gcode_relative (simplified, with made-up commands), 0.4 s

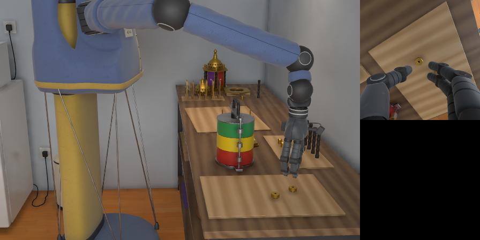R 874 -596 95, -1 -1 -100, -34 -94 1, 38, tips 0 -31 177, 15 29 178, -15 29 178. Base. Camera 754 -2024 677, -17 94 -29, 98 18 0

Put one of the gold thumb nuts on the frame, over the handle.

G91 G1 X0.5 Y-0.9 Z-10.1 A0.2 B0.1 C0.2 S37.5
